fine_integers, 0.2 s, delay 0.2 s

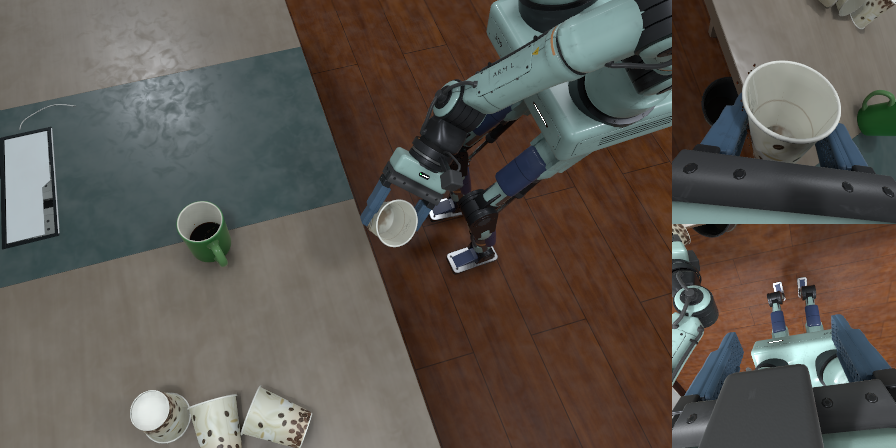R 297 10 1166, 0 0 -100, 0 -100 0, 94. L 434 276 858, 62 43 -66, 77 -48 42, 65. Camera 629 630 1662, -13 -42 -90, -96 28 1
29721,1015,116600,-31412,13,1,9400,43402,27626,85819,-23558,-16028,-12995,6458

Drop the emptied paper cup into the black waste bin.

29726,1013,116605,-31409,8,-2,9400,35679,31341,78936,-22887,-13067,-10893,6404
